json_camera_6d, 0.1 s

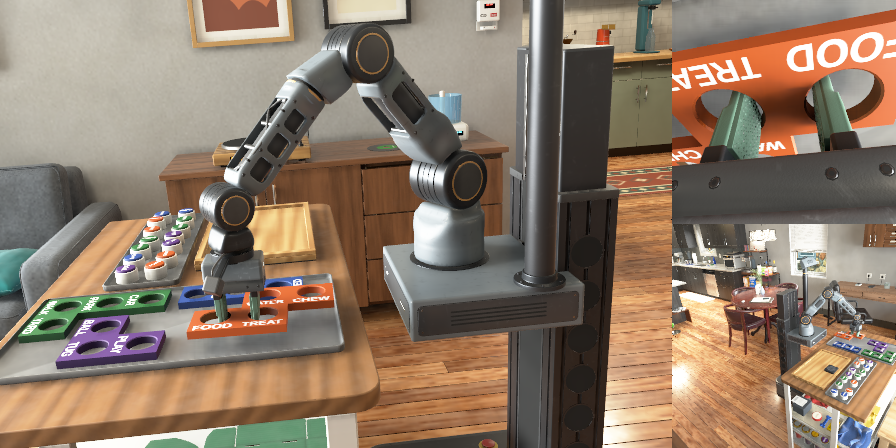R -161 152 1058, 6 96 29, -100 7 -2, 42. Base. Camera 1291, -7 -95 -29
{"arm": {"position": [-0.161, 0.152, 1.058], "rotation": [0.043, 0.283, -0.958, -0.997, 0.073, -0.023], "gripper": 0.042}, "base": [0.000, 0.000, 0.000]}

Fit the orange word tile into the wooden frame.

{"arm": {"position": [-0.163, 0.138, 1.073], "rotation": [0.095, 0.279, -0.956, -0.993, 0.088, -0.073], "gripper": 0.034}, "base": [0.000, 0.000, 0.000]}
